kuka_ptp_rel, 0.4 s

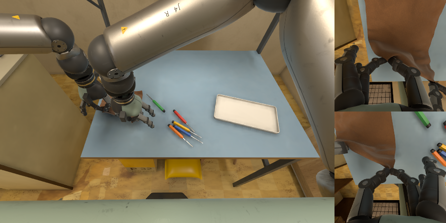R joints 119 -9 -111 102 -58 13 -65, 427 130 105, 14 7 -99, -4 -100 -8, 0, tips 0 -9 146, 23 78 145, 0 5 146, -23 78 145. L joints 118 45 -127 113 -66 13 -119, 493 253 76, 0 -4 -100, -4 -100 4, 0, tips 0 3 144, 23 -77 145, 0 -13 145, -23 -77 145. Torso joints 681. Base. Camera 128 1 576, 57 -1 -82, -1 -100 0

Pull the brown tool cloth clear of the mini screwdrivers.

R: PTP_REL {A1 -2.41, A2 -1.28, A3 -0.29, A4 2.97, A5 0.54, A6 -2.09, A7 3.67}
L: PTP_REL {A1 -1.50, A2 -0.64, A3 -0.23, A4 0.85, A5 -1.15, A6 2.25, A7 1.10}
